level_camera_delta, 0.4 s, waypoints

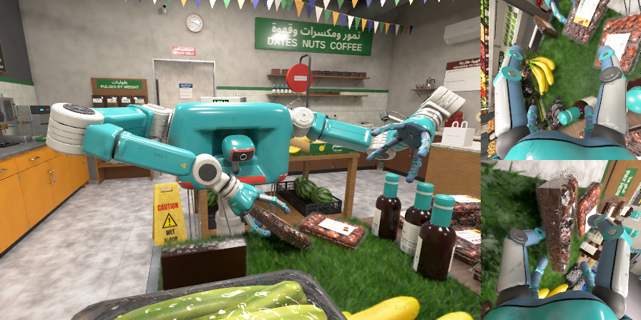R 73 289 587, 72 67 15, 66 -61 -43, 80, tips 0 -34 123, 57 0 123, 0 59 124, -42 0 123. L 371 117 574, -73 58 -35, -23 27 94, 126, tips 0 73 123, 73 0 123, 0 -73 123, -73 0 123. Camera 369, 0 22 98, 100 0 0

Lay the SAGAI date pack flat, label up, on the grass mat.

R486522491505503504511t500502501i514500496m500514496r500500500 L500500500
